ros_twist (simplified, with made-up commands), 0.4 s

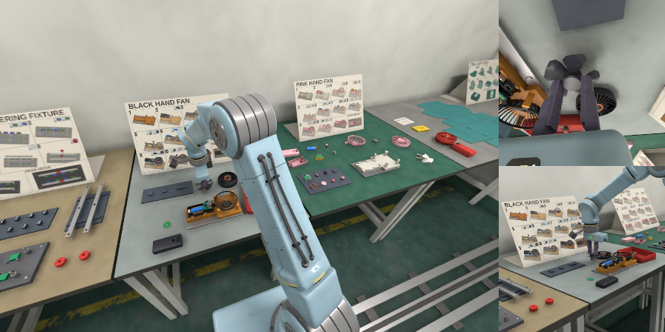R 580 159 53, -1 -1 -100, 100 0 -1, 23. Base. Camera 20 158 584, 71 -24 -66, -32 -95 0

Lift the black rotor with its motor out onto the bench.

twist: {linear: {x: 0.004, y: 0.001, z: -0.032}, angular: {x: 0.00, y: 0.00, z: 0.00}}
gripper: {position: 0.018}
cmd_vel: {linear: {x: 0.000, y: 0.000}, angular: {z: 0.000}}
